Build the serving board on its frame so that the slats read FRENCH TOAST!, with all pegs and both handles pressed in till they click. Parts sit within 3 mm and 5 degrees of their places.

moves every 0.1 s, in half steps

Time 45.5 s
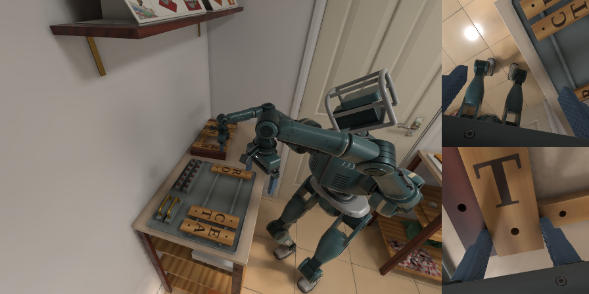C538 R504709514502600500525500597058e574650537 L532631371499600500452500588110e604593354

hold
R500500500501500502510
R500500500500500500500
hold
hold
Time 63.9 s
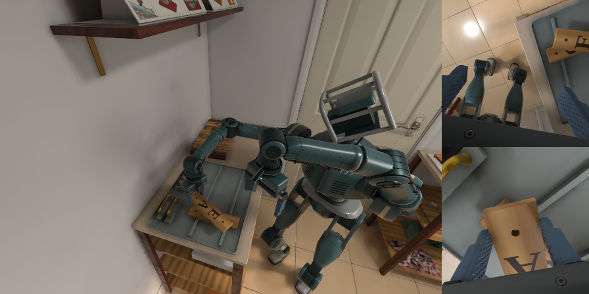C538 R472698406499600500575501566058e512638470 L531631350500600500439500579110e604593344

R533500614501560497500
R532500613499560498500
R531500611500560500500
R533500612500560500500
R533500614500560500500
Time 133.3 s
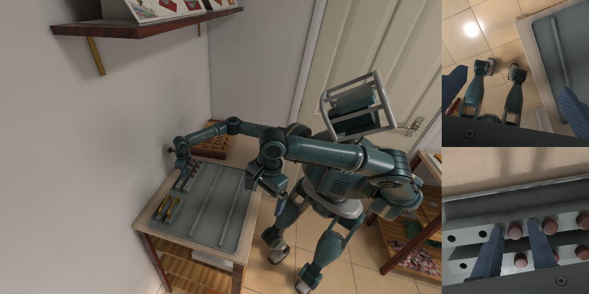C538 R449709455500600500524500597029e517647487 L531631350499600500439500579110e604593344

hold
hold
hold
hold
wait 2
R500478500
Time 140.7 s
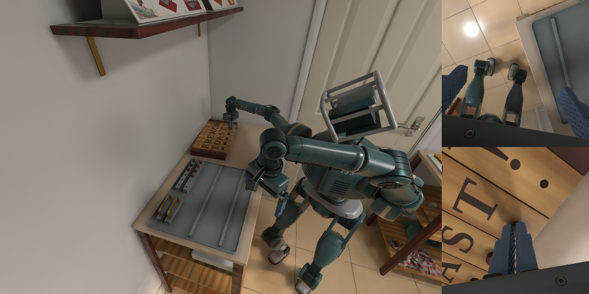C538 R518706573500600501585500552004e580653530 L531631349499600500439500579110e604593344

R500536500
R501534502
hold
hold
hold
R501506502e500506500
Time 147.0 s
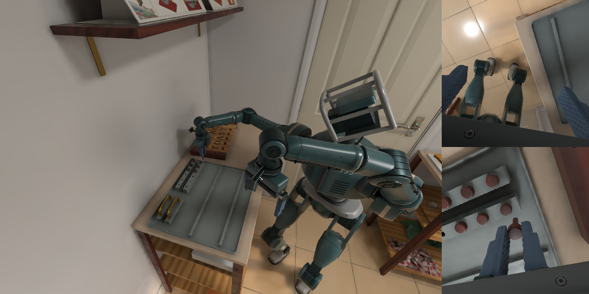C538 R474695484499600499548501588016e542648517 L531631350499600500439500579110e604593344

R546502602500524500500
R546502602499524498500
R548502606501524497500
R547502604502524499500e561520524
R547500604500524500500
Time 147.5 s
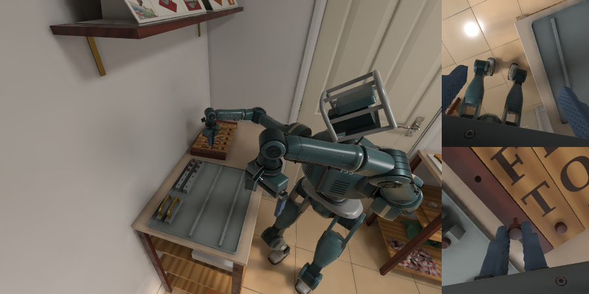C538 R487696511500600500566500575016e559653526 L531631349499600500439500579110e604593344

R548500601500524500500
R549502603500524500500e554492516
R546502602500522500500e548488513
R546500602500522500500e541492509
R546500602502524499500e533494507
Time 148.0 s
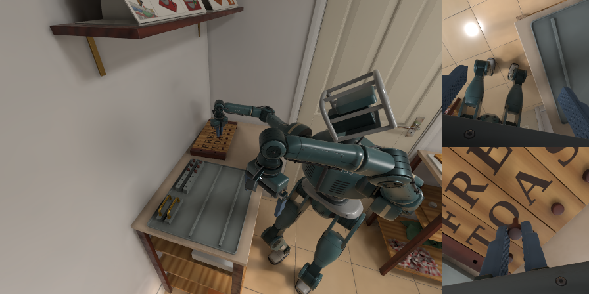C538 R499696538499600499580501560016e573653529 L531631350499600500439500579110e604592344

R547502604502524499500e525500505
R547502604500524500500
R546502600500524500500
R546500602502524499500
R546500600502522499500
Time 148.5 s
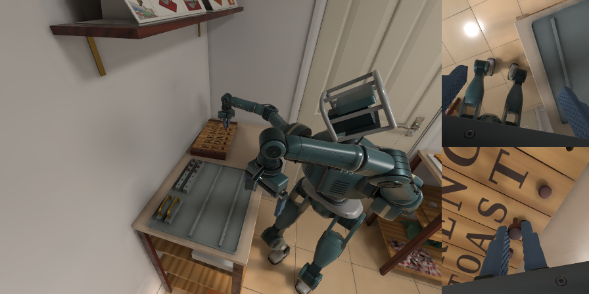C538 R511696565500600499591501541016e577651530 L531631350499600500439500579110e604593344

R545502599502522499500e480488497
R539502588500520500500e467494493
R532502576500518500500
R521502552502512499500
R513500532502506499500
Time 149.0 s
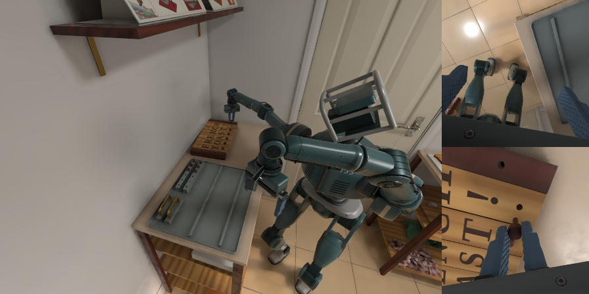C538 R521696586499600499597501525016e568648529 L531631350499600500439500579110e604593344

R506500515502502499500
hold
R500500500
hold
hold
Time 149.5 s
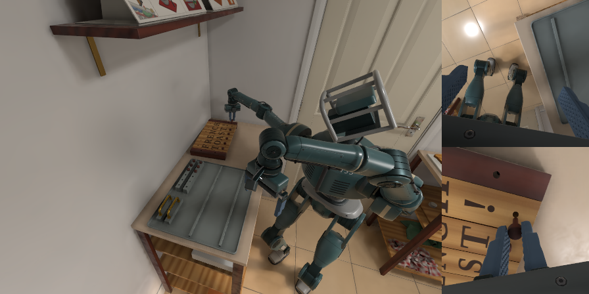C538 R522696588500600500597500524016e567647528 L531631350499600500439500579110e604593344

R500508500
R500518500501500502500
R498524501
R500524500
R497522499
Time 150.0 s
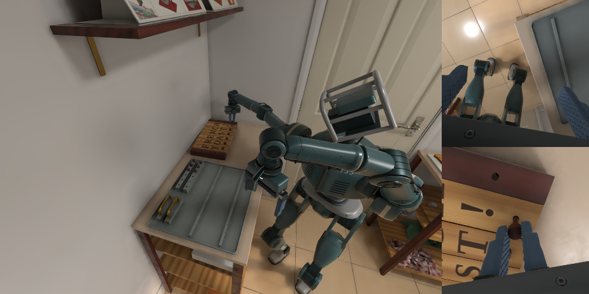C538 R521700588499600500597501524016e568650529 L531631350499600500439500579110e604593344

R500518500
R500514500
R500514500
R500516500
R500518500
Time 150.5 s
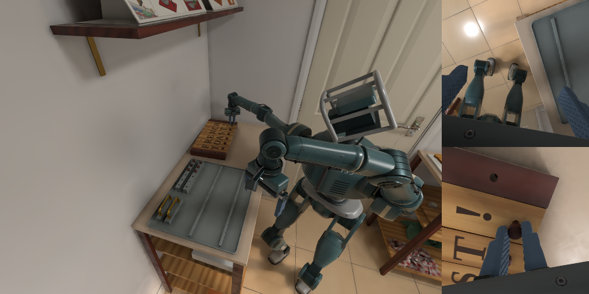C538 R521704588499600500597501524016e568652528 L531631349499600500439500579110e604593344

R500514500
hold
hold
hold
R498506501499502498510
R498506501499502498509
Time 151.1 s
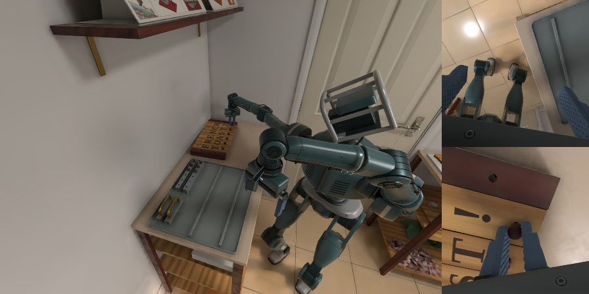C538 R521705588499600500597501524016e567652528 L531631349499600500439500579110e604593344

R498506501500500500500
hold
R502490499
R500478500
R500474500500500500495
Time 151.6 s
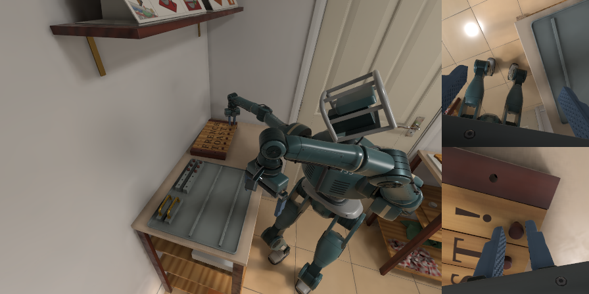C538 R521704588499600500597501524025e568651528 L531631350499600500439500579110e604593344

R499484498499500498500
R499494498
hold
hold
R502500499500500500487
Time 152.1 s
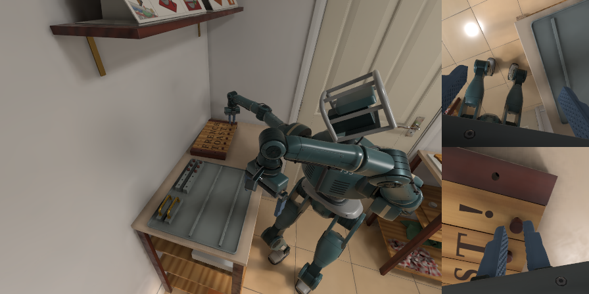C538 R521702588500600500597500524020e567650528 L531631350499600500439500579110e604593344

hold
hold
hold
R500502500
R500512500
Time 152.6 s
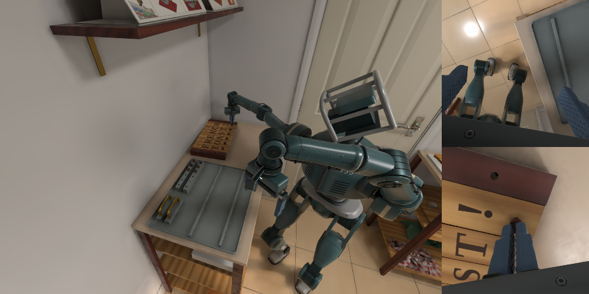C538 R521702588500600500597500524004e567650528 L531631350499600500439500579110e604593344

R500522500
R500528500
R498530501
R499540503
R499538503
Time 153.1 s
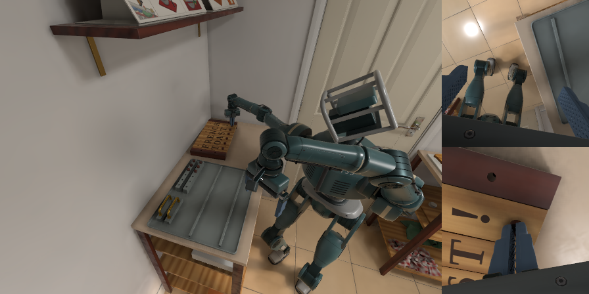C538 R522706588500600501597500524004e567652528 L532631349499600500439499579110e604593344

R499534503
hold
hold
R499506503
R496482497497500499525
R478470469498492501500e526498506
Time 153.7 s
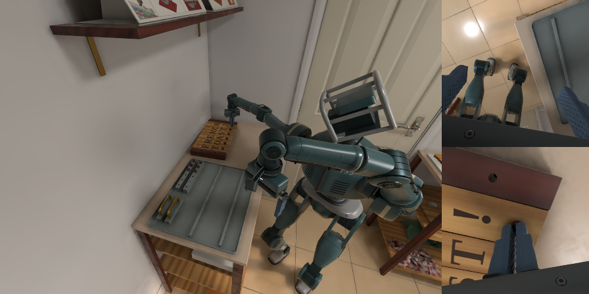C538 R521706588500600500597500524007e567652528 L531631350500600500439500579110e604593344

R464470433500482500500
R451484410500478500500
R446496404500476500500
R442500402500474500500e509510500
R442500397500474500500e495510498
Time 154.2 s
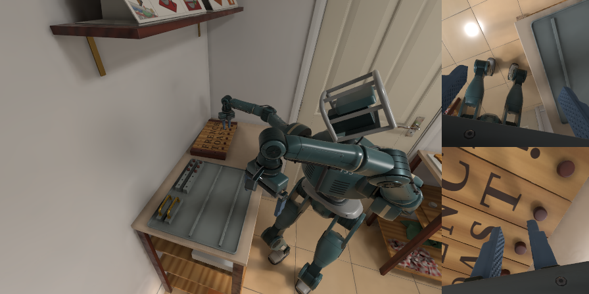C538 R509702566500600501591500542029e575654530 L531631350499600500439500579110e604593344

R443500399498474501500e485508497
R441500400498474501500e475504495
R442498402498476501500e471504493
R443498399500476500500e461500491
R444500401500474500500e460494490
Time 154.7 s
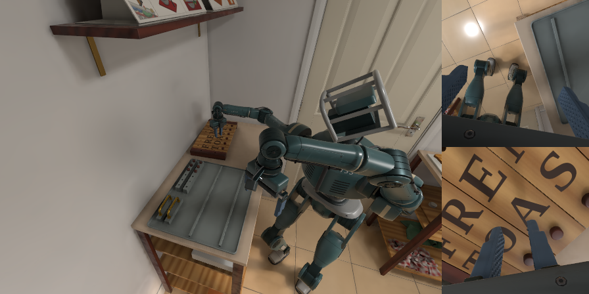C538 R494701540500600500579500561029e568655528 L531631350499600500439500579110e604592344

R444500401500474500500e452490487
R444500401500476500500e443490483
R441498400498474501500e438488479
R441500400498474501500e438488474
R445500403500476500500
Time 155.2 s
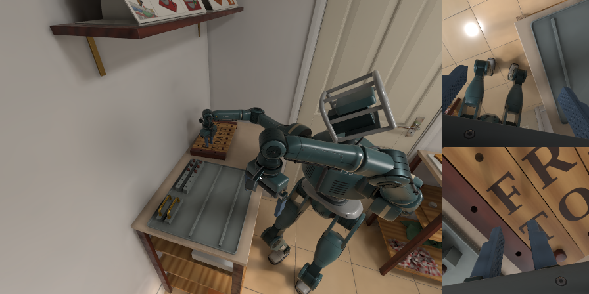C538 R479702514500600500563500578029e554652523 L531631350499600500439500579110e604593344

R444498401500476500500
R443500399500474500500
R443500399498474501500
R444500401498474501500
R444498401500476500500
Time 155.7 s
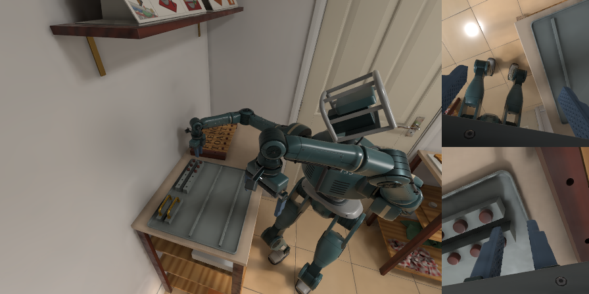C538 R465702487500600500543500590029e536647512 L531631350499600500439500579110e604593344

R445498403500476500500
R450500411498478501500e446482434
R458500427499480503500
R471498450501486502500
R482500467500492500500
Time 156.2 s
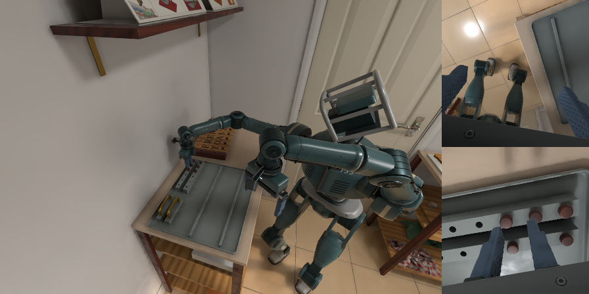C538 R454701468500600500527500596029e522644496 L531631350499600500439500579110e604592344

R491500484
hold
hold
hold
hold
R501510502500498500500
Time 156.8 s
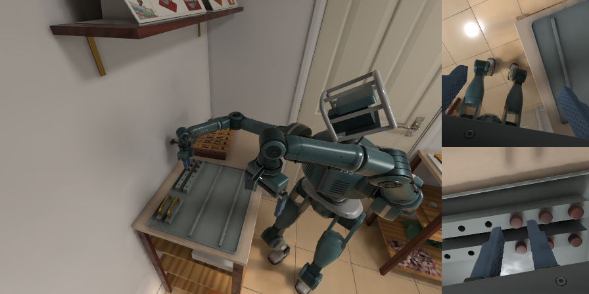C538 R452701465500600500525500597029e521644495 L531631350499600500439500579110e604592344

R502520504
R501526502
R500526500
R502524499
R500520500
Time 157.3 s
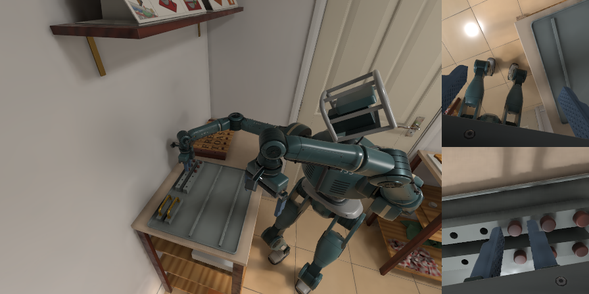C538 R452707465500600500524500597029e521645495 L531631350499600500439500579110e604592344

hold
hold
R500500500
R500500500500500500471
hold
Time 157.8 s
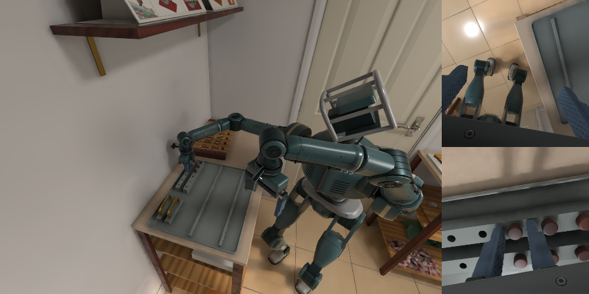C538 R452709465500600500524500597026e521646495 L531631350499600500439500579110e604592344

hold
hold
hold
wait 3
R500478500
R500456500
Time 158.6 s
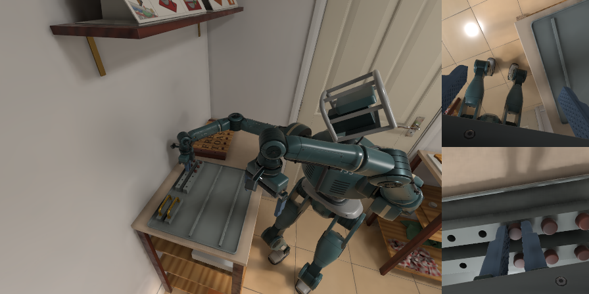C538 R452707465500600500524500597016e521645495 L531631350499600500439500579110e604592344

R503444501
R503446505
R505460529502506499500
R507472560502512499500
R510486586500516500500
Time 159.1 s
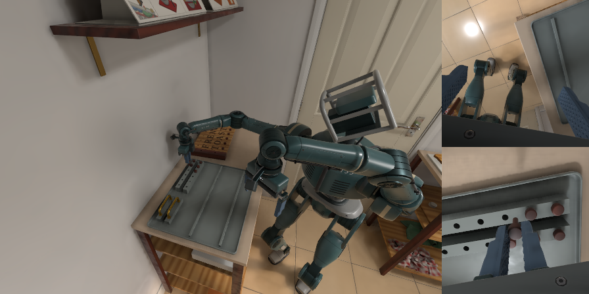C538 R453695471500600501528499596016e523643498 L531631349499600500439500579110e604592344

R513496600500518500500
R513500604500520500500
R514500606500520500500
R514500606500518500500
R513502604500518500500
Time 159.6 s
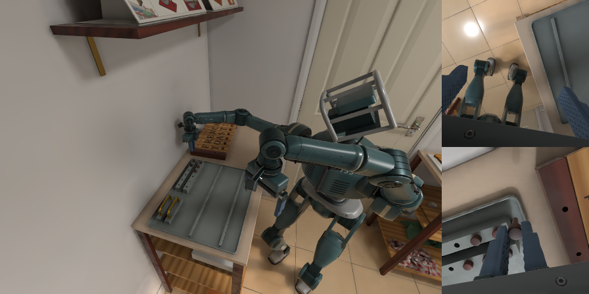C538 R457695498500600500544500590016e531645507 L531631350499600500439500579110e604592344

R513502604500520500500
R513500600502520499500
R512500589502516499500
R510500572500512500500
R507502551500510500500
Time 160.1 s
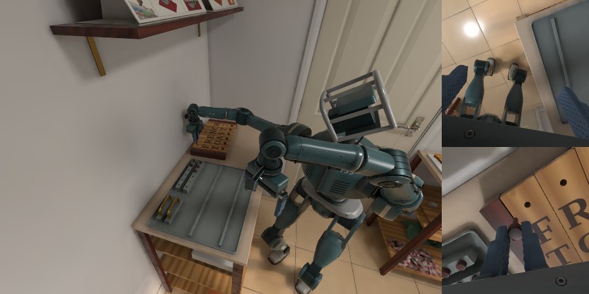C538 R460695522500600500557500582016e533646510 L531631350499600500439500579110e604592344

R503500530
R500500513
R500500504
hold
hold
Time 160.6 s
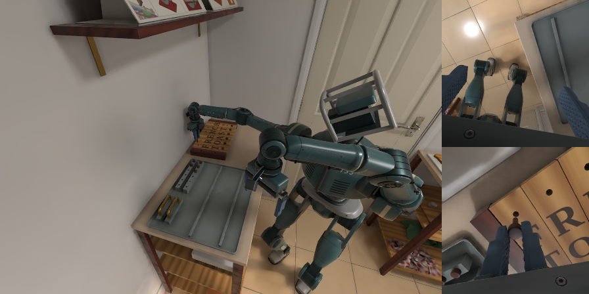C538 R460695526500600500559500581016e533646509 L531631350499600500439500579110e604592344

R502514499
R502526499501502502500
R503532501
R500528500500500500500
R500522500
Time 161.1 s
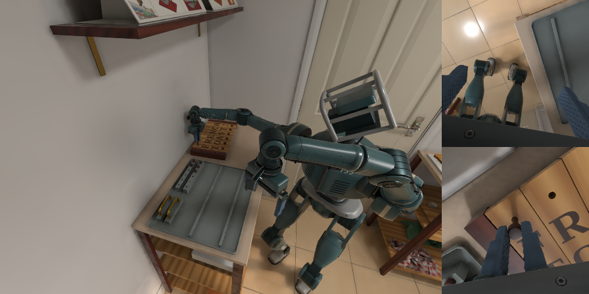C538 R460701526500600500559500580016e534647510 L531631350499600500439500579110e604592344

R499516498
R500514500
R500516500
R498516501
R498518501
